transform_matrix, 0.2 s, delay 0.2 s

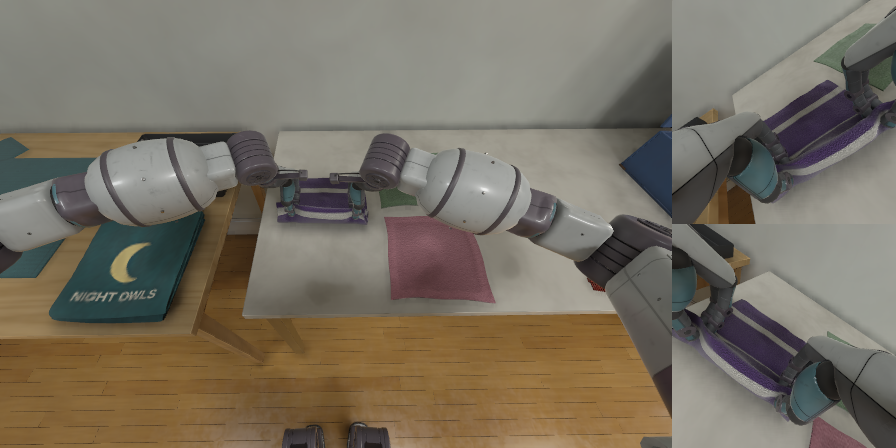R 643 -58 58, -21 4 -98, 98 7 -20, 7, tips 24 47 152, 30 74 154, 6 74 153. L 654 130 59, -19 -4 -98, -98 7 19, 6, tips 22 -45 152, 29 -72 153, 6 -72 153. Base. Head 0 54. Camera 193 0 623, 58 0 -81, 0 -100 0
right matrix: -0.058 0.977 -0.205 0.643 0.997 0.067 0.037 -0.058 0.050 -0.203 -0.978 0.058; gripper: 0.007; thumb: 0.024 0.047 0.152; index: 0.030 0.074 0.154; middle: 0.006 0.074 0.153
left matrix: -0.058 -0.979 -0.193 0.654 -0.997 0.067 -0.038 0.130 0.050 0.190 -0.980 0.059; gripper: 0.006; thumb: 0.022 -0.045 0.152; index: 0.029 -0.072 0.153; middle: 0.006 -0.072 0.153
base: 0.000 0.000 0.000
head: 0.001 0.950

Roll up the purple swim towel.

right matrix: -0.051 0.947 -0.318 0.650 0.997 0.067 0.037 -0.058 0.057 -0.315 -0.947 0.065; gripper: 0.000; thumb: 0.024 0.066 0.145; index: 0.030 0.060 0.149; middle: 0.006 0.069 0.152
left matrix: -0.052 -0.949 -0.311 0.662 -0.997 0.067 -0.039 0.130 0.058 0.308 -0.950 0.066; gripper: 0.000; thumb: 0.024 -0.065 0.145; index: 0.029 -0.060 0.149; middle: 0.007 -0.068 0.151
head: 0.001 0.952
